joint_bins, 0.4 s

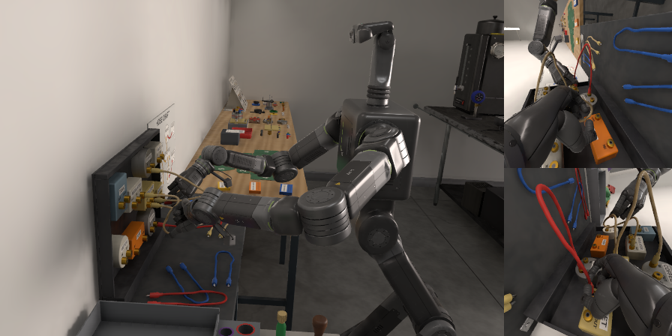R joints 44 19 -39 83 51 -52 -73, 614 -50 944, 72 0 -70, 0 100 0, 0, tips 19 38 105, 20 55 107, 7 45 63, -11 43 56, -22 42 51. L joints 67 57 -82 94 112 -26 -105, 559 197 963, 76 -13 -64, 17 99 0, 5, tips 18 -32 106, 18 -62 108, 6 -43 74, -10 -40 66, -21 -39 59. Torso joints 352. Base. Camera 326 1339 1513, 2 -96 -29, -100 -3 4

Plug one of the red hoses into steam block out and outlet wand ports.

128 128 128 128 128 128 128 0 128 128 128 128 128 128 128 128 128 128 128 128 128 128 128 128 128 128 128 128 128 128 14 128 128 128 128 128 128 128 128 128 128 128 128 128 128 128 128 128 128 128
